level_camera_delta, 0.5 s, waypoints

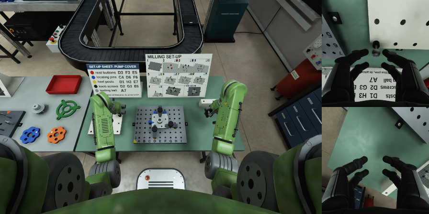R 302 694 330, 0 100 0, -60 0 80, 34, tips 19 -25 146, 18 25 146, -18 25 146, -18 -25 147. L -272 748 406, 0 94 34, -100 0 0, 31, tips 18 23 147, 18 -24 146, -18 -24 146, -18 23 146. Base. Head 0 60. Camera 816, 0 87 50, 100 0 0

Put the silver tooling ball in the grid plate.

R499501500500500500499t500500500i500501500m500500500r500500500 L500500500500500500488t500493500i500505500m500505500r500495500 B500500500 E500500
